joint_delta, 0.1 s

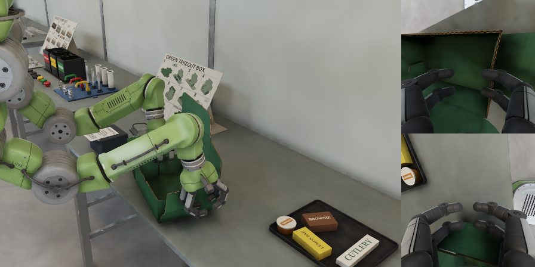R joints 5 -22 64 70 141 118 -45, 517 -229 890, 27 0 -96, -96 -1 -27, 16, tips 18 -16 131, 18 16 131, -18 16 131, -18 -16 131. L joints -5 1 26 88 144 145 47, 484 69 877, 1 -35 -93, 0 93 -35, 44, tips 19 29 130, 18 -31 131, -18 -31 131, -18 32 131. Torso joints 728. Base. Camera 151 -1023 1522, 36 83 -42, 92 -39 1

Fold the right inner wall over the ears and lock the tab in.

R453484504536495496548501t500500500i500500500m500500500r500500500 L508499482502532477512505t500505503i500501500m500501500r500507503 T499 B500500500
